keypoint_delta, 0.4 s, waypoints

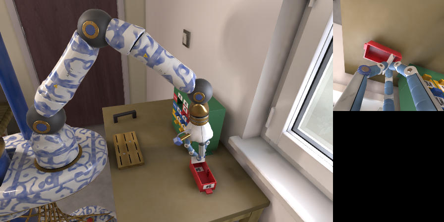R 131 520 538, 10 99 0, -13 1 99, 0, tips 0 -9 147, 6 4 146, -5 4 146. Base. Camera 619, 2 53 85, 100 -4 0

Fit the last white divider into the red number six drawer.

R518518490508499491499500506t500516491i482489487m517488487
